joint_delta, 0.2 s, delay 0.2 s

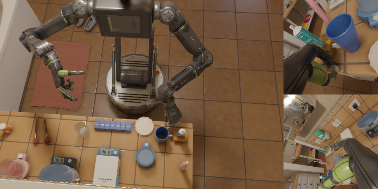R joints 56 59 -25 121 -100 57 -67, 489 -151 445, 21 97 -13, 91 -24 -35, 96, tips 15 -12 123, 23 106 124, 6 106 125, -10 40 66, -21 39 60. L joints 35 44 -46 107 18 -88 72, 504 275 41, 0 2 -100, -87 -49 -1, 14, tips 15 -31 124, 24 -61 125, 7 -61 125, -10 -41 58, -22 -40 53. Torso joints 433. Camera 905 181 1474, -36 -5 -93, -8 100 -3

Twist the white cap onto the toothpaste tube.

Rt500500500i500500500m500500500r500500500l500500500 L599505551525587390446486t501488496i499506498m500506497r500498498l500499498
